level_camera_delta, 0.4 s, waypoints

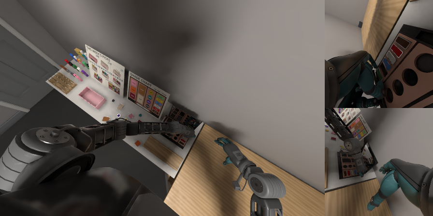R 317 633 -10, -1 100 1, -18 -1 98, 96, tips 15 -12 123, 21 106 124, 4 106 125, -13 107 122. L 215 886 148, 29 86 42, -83 0 56, 29, tips 15 -16 107, 16 -76 107, 6 -45 62, -10 -43 55. Base. Head 35 69. Camera 896, 0 93 36, 100 0 0

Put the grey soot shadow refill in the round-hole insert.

R500500500t500500500i500500500r500500500 L500492500500500500501t502500500i500499500m500501510r501503508 B500500500
